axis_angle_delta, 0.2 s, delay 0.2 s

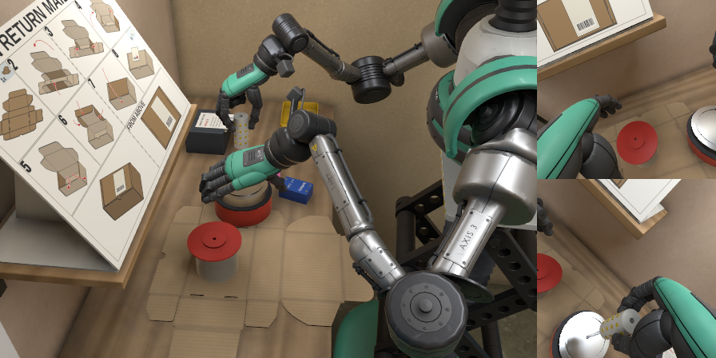R 499 -17 244, 0 1 -100, 96 29 0, 25, tips 15 25 125, 24 64 126, 6 65 125, -10 42 57, -22 41 51. L 442 166 219, 10 -26 -96, -97 -24 -4, 96, tips 15 25 116, 21 -118 116, 4 -119 117, -13 -120 114, -28 -116 93. Base. Camera 238 883 839, 17 -76 -62, -98 -22 0

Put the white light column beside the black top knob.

right position: -0.8 -3.6 -0.8; gripper: 1.0; thumb: 0.1 0.9 -0.1; index: -0.1 -0.6 -0.1; middle: 0.0 -0.4 -0.1; ring: 0.0 0.0 0.0; little: 0.0 0.0 0.1
left position: 1.1 -3.4 -1.6; rotation: -0.74 0.21 0.64 0.1; thumb: 0.0 0.6 -0.3; index: 0.0 -0.5 -0.3; middle: 0.0 -0.5 -0.3; ring: 0.0 -0.5 -0.4; little: -0.1 -0.4 -0.4
base: 0.0 0.0 0.0
